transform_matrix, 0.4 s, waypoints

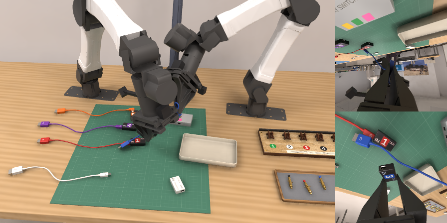R 327 -6 67, 7 23 -97, -87 49 6, 24. L 230 60 95, 79 -25 -56, 46 84 27, 7. Camera 921 162 610, -79 -16 -60, -19 98 0
right matrix: -0.493 -0.867 0.070 0.327 -0.837 0.494 0.233 -0.006 -0.237 0.056 -0.970 0.067; gripper: 0.024
left matrix: -0.405 0.464 0.788 0.230 0.471 0.845 -0.255 0.060 -0.784 0.268 -0.561 0.095; gripper: 0.007

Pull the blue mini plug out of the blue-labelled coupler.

right matrix: 0.011 -0.997 -0.078 0.305 -0.940 -0.037 0.339 0.080 -0.341 0.070 -0.938 0.061; gripper: 0.014
left matrix: -0.395 0.498 0.772 0.227 0.546 0.803 -0.239 0.069 -0.739 0.327 -0.589 0.090; gripper: 0.000
